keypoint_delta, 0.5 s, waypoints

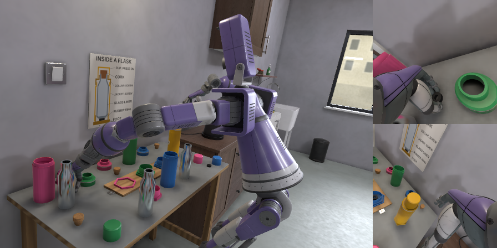R 74 276 1465, 0 100 0, -97 0 24, 96, tips 15 -11 123, 24 105 124, 6 106 125, -10 40 66. L -412 556 887, 0 100 0, 100 0 -2, 24, tips 15 -24 124, 24 -62 126, 6 -65 125, -10 -40 66. Base. Camera 571, 3 24 97, 99 -13 0

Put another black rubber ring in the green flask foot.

R499500500t500499500i500500500m500500500r500500500 L509479505480499501521500498t501484496i499505497m499509498r500500495
